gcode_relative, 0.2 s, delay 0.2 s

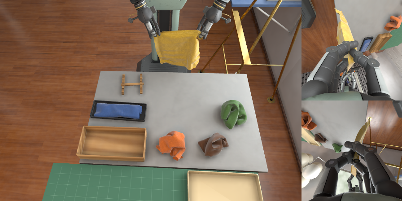R 499 -49 1074, 31 42 -86, -94 1 -33, 0, tips 0 2 142, 23 -7 143, 0 14 150, -23 -8 143. L 502 192 1076, 31 -42 -85, 94 -1 34, 0, tips 0 3 144, 23 6 143, 0 -11 150, -23 3 145. Base. Camera 1423 2 1870, -54 -6 -84, -5 100 -4

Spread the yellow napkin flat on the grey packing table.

G4 P0
